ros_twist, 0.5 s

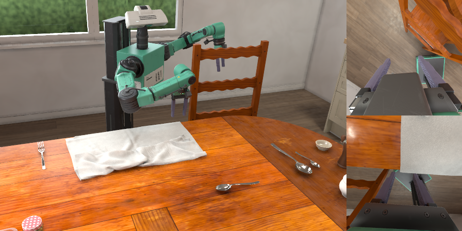R 345 -152 798, -7 7 -99, -72 -69 0, 50. L 404 330 916, 17 5 -99, 0 -100 -5, 80. Camera 937 -1568 1552, -36 82 -45, 91 42 4

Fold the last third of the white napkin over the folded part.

right_twist: {linear: {x: 0.000, y: -0.026, z: -0.080}, angular: {x: 0.05, y: 0.05, z: 0.00}}
right_gripper: {position: 0.028}
left_twist: {linear: {x: 0.000, y: -0.001, z: 0.000}, angular: {x: 0.00, y: 0.00, z: 0.00}}
left_gripper: {position: 0.080}
